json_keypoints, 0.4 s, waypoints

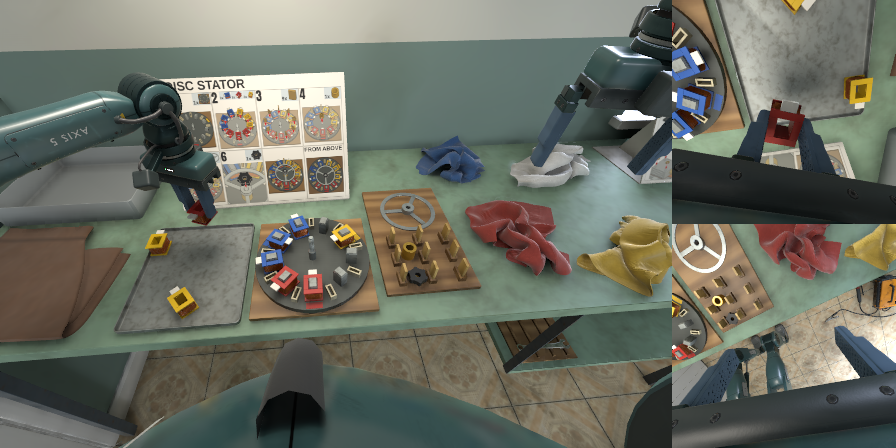R 390 -366 298, 0 0 -100, -25 -97 0, 110. L 544 208 126, 1 0 -100, 39 92 1, 33. Base. Camera 109 -8 508, 69 -7 -72, -11 -99 0
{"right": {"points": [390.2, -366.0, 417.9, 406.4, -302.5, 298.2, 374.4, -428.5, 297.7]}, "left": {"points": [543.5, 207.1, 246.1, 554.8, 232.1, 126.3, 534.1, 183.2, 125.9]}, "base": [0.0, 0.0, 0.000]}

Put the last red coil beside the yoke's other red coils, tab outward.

{"right": {"points": [390.1, -366.2, 417.6, 406.3, -302.6, 297.9, 374.3, -428.6, 297.3]}, "left": {"points": [494.1, 107.0, 245.3, 493.6, 127.4, 125.2, 494.9, 85.3, 125.4]}, "base": [-0.1, -0.1, 0.000]}
